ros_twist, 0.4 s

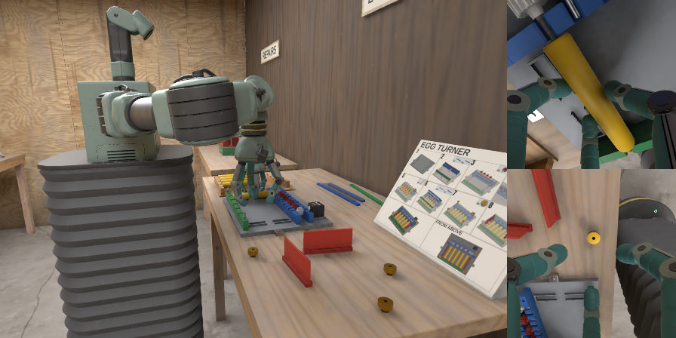R 338 -299 162, 0 0 -100, -85 53 0, 55, tips 0 -36 147, 31 18 147, -31 18 146. L 436 134 42, -1 0 -100, 1 -100 0, 39, tips 0 23 147, 25 -16 147, -25 -16 147. Base. Camera 171 -1009 387, 22 95 -21, 97 -23 -2

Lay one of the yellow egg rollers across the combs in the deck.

right_twist: {linear: {x: 0.000, y: 0.000, z: 0.000}, angular: {x: 0.00, y: 0.00, z: 0.00}}
right_gripper: {position: 0.055}
right_thumb: {thumb_x: 0.000, thumb_y: 0.000, thumb_z: 0.000}
right_index: {index_x: 0.000, index_y: 0.000, index_z: 0.000}
right_middle: {middle_x: 0.000, middle_y: 0.000, middle_z: 0.000}
left_twist: {linear: {x: 0.000, y: 0.000, z: 0.000}, angular: {x: 0.00, y: 0.00, z: 0.00}}
left_gripper: {position: 0.058}
left_thumb: {thumb_x: 0.000, thumb_y: 0.033, thumb_z: 0.001}
left_index: {index_x: 0.018, index_y: -0.008, index_z: 0.000}
left_middle: {middle_x: -0.015, middle_y: -0.007, middle_z: 0.000}
cmd_vel: {linear: {x: 0.000, y: 0.000}, angular: {z: 0.000}}
